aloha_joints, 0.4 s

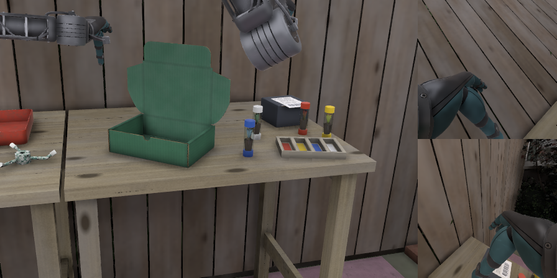R joints 9 31 -14 118 17 -66 66, 575 -217 324, 32 47 -82, 88 -47 8, 67, tips 15 -9 124, 15 102 125, 6 44 74, -10 40 66. L joints -42 26 -39 133 -92 -70 92, 295 195 253, 64 29 -71, -65 -29 -70, 96, tips 15 12 123, 21 -106 124, 4 -106 125, -13 -107 122. Torso joints 560. Base. Camera -748 -751 458, 82 46 -34, 49 -87 3
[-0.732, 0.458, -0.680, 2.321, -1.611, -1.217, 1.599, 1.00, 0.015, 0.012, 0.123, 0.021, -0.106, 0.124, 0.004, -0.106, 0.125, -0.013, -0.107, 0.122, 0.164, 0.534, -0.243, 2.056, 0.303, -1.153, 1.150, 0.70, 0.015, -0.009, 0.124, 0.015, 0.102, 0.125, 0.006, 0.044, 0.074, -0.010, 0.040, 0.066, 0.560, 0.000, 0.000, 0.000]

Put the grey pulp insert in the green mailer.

[-0.732, 0.458, -0.680, 2.321, -1.611, -1.217, 1.600, 1.00, 0.015, 0.012, 0.123, 0.021, -0.106, 0.124, 0.004, -0.106, 0.125, -0.013, -0.107, 0.122, 0.119, 0.548, -0.260, 2.047, 0.194, -1.283, 1.189, 0.37, 0.015, 0.014, 0.124, 0.015, 0.080, 0.125, 0.007, 0.044, 0.074, -0.010, 0.040, 0.066, 0.560, 0.000, 0.000, 0.000]
